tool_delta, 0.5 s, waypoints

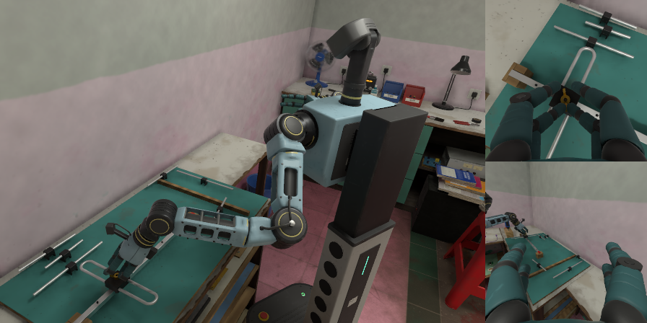R 239 435 1329, -92 7 -39, -40 -12 91, 112, tips 19 -66 131, 19 66 131, -19 66 131, -19 -66 131. L -272 692 647, -57 82 0, 0 0 100, 14, tips 19 15 131, 19 -15 131, -19 -7 129, -19 8 129. Base. Camera 804, 4 47 88, 100 -9 0

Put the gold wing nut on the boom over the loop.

R500500500 L500499500496500506504t500501500i500498500m500498500r500503500 B500500500
